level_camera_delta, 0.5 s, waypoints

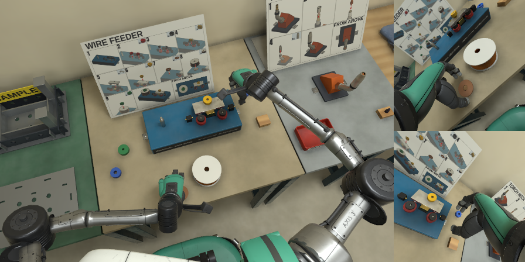R 111 813 502, 1 100 0, -24 0 97, 44, tips 15 17 124, 24 76 125, 6 76 126, -10 41 66, -22 39 59. L -84 946 212, 2 100 1, 6 1 -100, 63, tips 15 -8 124, 24 -86 126, 7 -86 126, -10 -40 66, -22 -39 60. Camera 986, -3 91 41, 100 3 0

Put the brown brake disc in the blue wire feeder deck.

R500500500500500500501t500500500i500500500m499501500r500499499l500500500 L501528499501500501501t500500500i500500500m500500500r500500500l500500500
